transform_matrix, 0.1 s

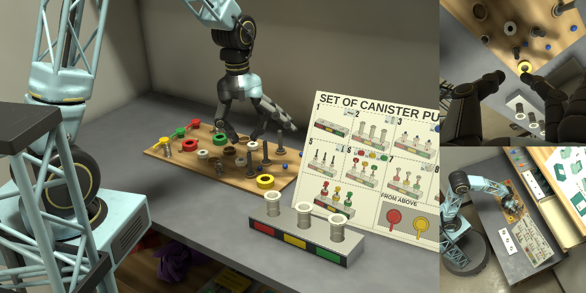R 535 -208 1003, -1 -2 -100, 43 -90 1, 28, tips 0 -26 176, 30 125 157, 0 25 178, -30 125 157. Camera -602 -660 1637, 80 37 -48, 37 -92 -10
matrix: 0.901 0.434 -0.011 0.535 0.434 -0.901 -0.019 -0.208 -0.018 0.012 -1.000 1.003; gripper: 0.028; thumb: 0.000 -0.026 0.176; index: 0.030 0.125 0.157; middle: 0.000 0.025 0.178; ring: -0.030 0.125 0.157

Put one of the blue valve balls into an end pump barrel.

matrix: 0.901 0.434 -0.003 0.586 0.434 -0.901 -0.016 -0.232 -0.010 0.013 -1.000 0.989; thumb: 0.000 -0.027 0.176; index: 0.030 0.124 0.157; ring: -0.030 0.124 0.157
